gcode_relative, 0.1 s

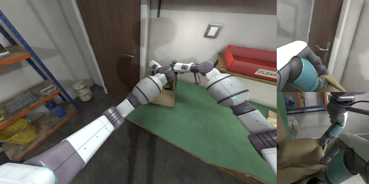R 906 -223 1032, 80 16 -58, -1 97 26, 0, tips 24 49 153, 30 69 156, 5 66 154. L 933 -64 1030, 77 -12 -63, -39 -86 -32, 0, tips 19 -49 152, 31 -65 155, 4 -64 155. Base. Head 6 46. Camera 184 8 1468, 69 7 -72, 10 -100 0

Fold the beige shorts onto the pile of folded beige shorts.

T1 G91 G1 X-3.2 Y7.1 Z-3.5 A0.0 B0.2 C0.5 S0.0
T2 G91 G1 X-3.5 Y7.0 Z-3.6 A0.2 B0.8 C0.0 S0.0
